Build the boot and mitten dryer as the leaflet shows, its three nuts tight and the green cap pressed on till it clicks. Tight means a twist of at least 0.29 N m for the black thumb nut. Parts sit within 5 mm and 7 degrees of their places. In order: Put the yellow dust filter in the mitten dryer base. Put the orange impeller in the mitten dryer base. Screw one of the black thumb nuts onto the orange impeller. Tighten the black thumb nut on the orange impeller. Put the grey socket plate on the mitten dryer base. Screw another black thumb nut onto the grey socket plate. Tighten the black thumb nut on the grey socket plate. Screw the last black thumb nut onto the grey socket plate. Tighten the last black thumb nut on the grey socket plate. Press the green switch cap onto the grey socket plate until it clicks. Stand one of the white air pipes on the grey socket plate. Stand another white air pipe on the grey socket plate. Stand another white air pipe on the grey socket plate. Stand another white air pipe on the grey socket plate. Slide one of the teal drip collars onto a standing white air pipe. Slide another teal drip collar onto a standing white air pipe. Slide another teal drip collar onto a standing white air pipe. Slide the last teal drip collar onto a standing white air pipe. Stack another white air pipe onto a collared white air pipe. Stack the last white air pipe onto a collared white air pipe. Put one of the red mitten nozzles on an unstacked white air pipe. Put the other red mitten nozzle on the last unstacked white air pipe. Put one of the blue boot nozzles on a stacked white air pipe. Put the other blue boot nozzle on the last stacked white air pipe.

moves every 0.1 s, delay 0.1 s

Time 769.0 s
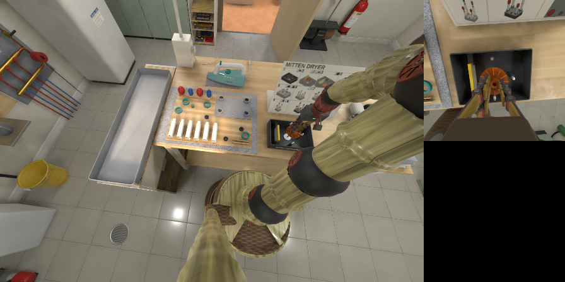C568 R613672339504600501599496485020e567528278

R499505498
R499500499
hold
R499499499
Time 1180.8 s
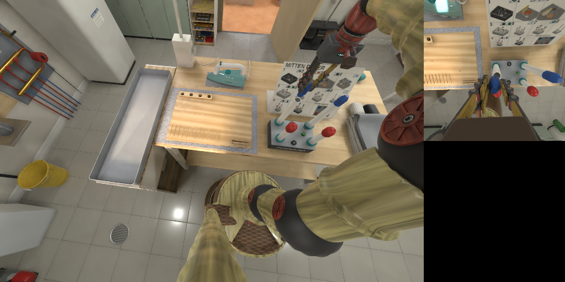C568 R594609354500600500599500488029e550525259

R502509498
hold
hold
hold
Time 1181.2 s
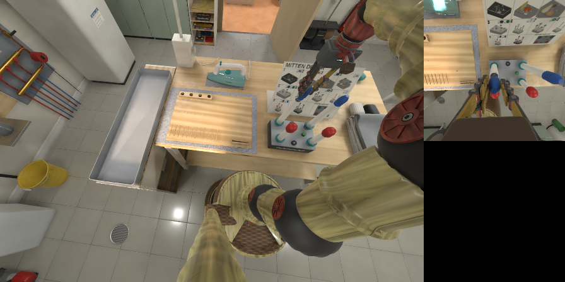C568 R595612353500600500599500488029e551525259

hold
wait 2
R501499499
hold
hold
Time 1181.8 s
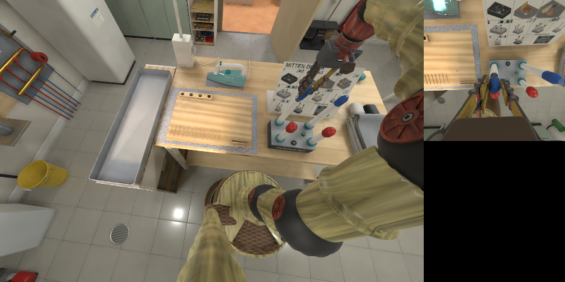C568 R595612353500600500599500488029e551525259

hold
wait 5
R499504500
R499510501499500500500
R499513501
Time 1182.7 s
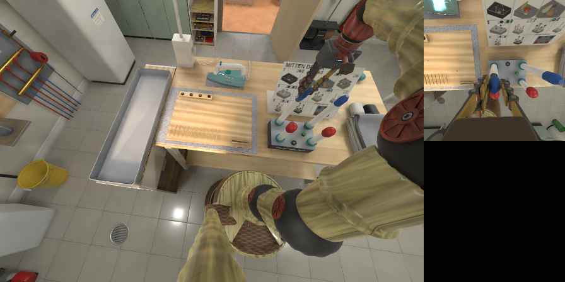C568 R595613354500600500599500488029e551525260

R500513500
R500512499
R500511498
R500506498
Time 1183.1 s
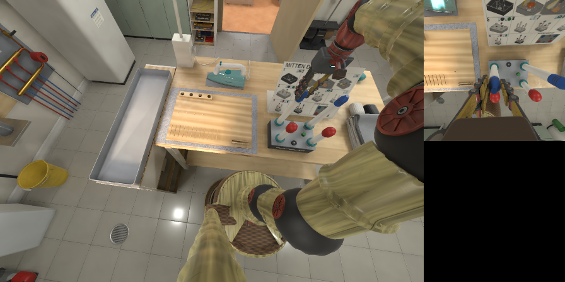C568 R595619354500600499599500488029e552526262

hold
hold
R500499499500500500515
hold
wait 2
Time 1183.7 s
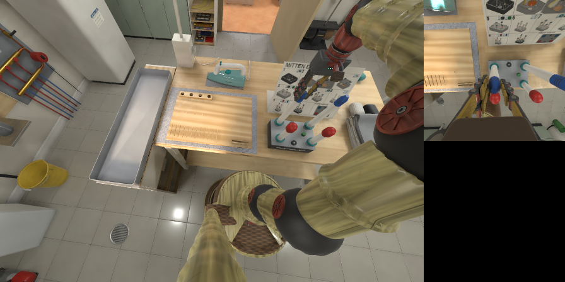C568 R595620354500600499599500488029e552526262

hold
hold
hold
hold
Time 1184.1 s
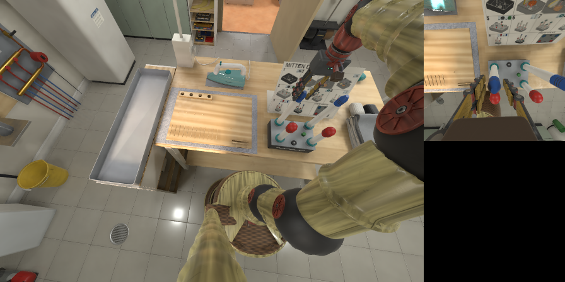C568 R595620354500600499599500488044e552526262

R500489499
R500479498500500500540
R500474496500500500540
R501476492500500500540
R506479480500500500540
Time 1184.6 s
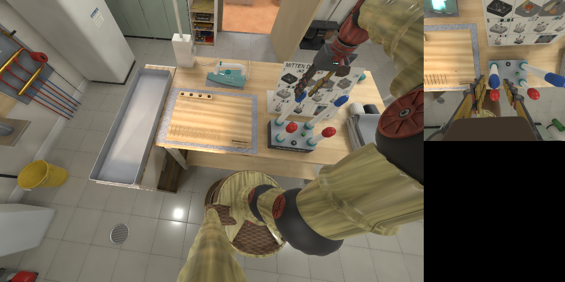C568 R595613353500600499599500488044e551525259

R510481467500500500540
R513486455501501500540
R515489449501501500540
R516492446500501500540
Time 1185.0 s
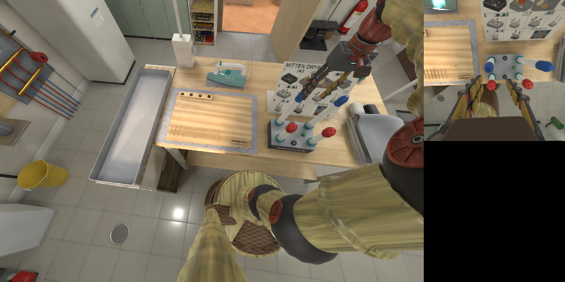C568 R599607340500600500599500487068e546524247

R516494447499501500540
R515497451499501500540
R514498456499500500540
R511498465499500499533
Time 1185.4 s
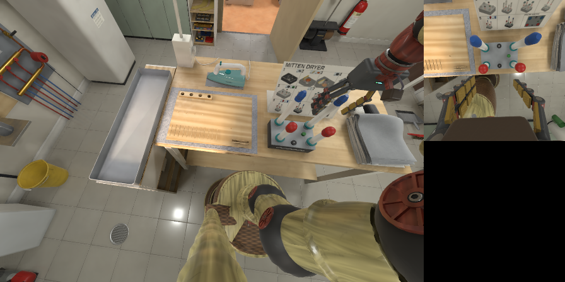C568 R605605320499600501599501486103e538524239

R508499475
R504499486
R501499494499500500500
hold
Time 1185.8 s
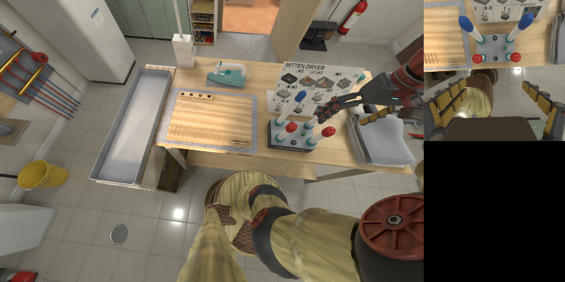C568 R608605312500600501599500486132e535525237

hold
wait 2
R500499499
hold
hold
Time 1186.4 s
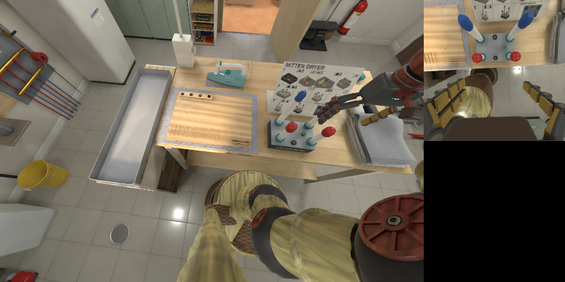C568 R607605312500600500599500486132e535525237

hold
hold
hold
hold
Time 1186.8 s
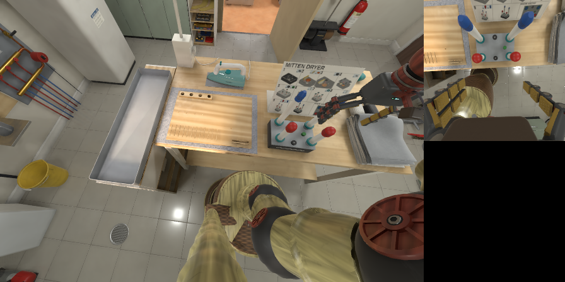C568 R607605312500600500599500486132e535525237

hold
hold
hold
hold
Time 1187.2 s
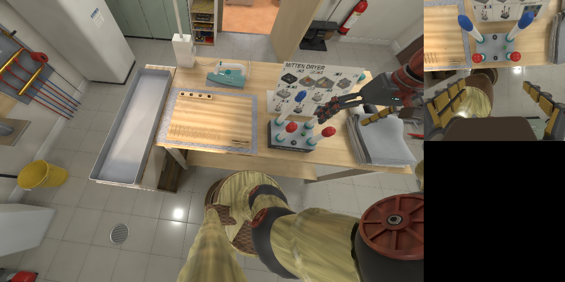C568 R607605312500600500599500486132e535525237

done
